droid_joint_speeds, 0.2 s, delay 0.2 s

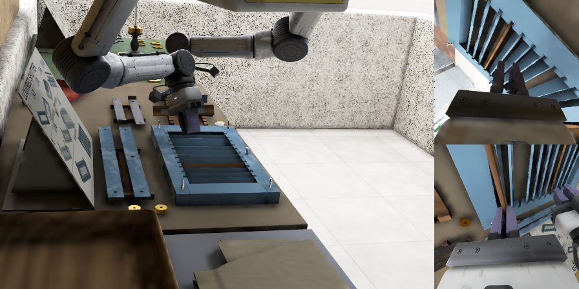R joints 36 15 -64 76 65 -96 -26, 399 -44 911, -48 11 -87, -85 19 49, 5. L joints 27 20 -76 99 60 -94 -13, 235 25 900, -50 -3 -87, 86 7 -50, 12. Torso joints 557. Base. Camera -989 774 1412, 77 -53 -36, -53 -84 9

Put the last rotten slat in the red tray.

[0.19, -0.28, -0.28, -0.22, -0.59, 0.43, -0.18, 1.00, 0.15, -0.23, -0.46, -0.35, 0.23, 0.14, -0.24, 0.87, -0.001, 0.000, 0.000, 0.00]
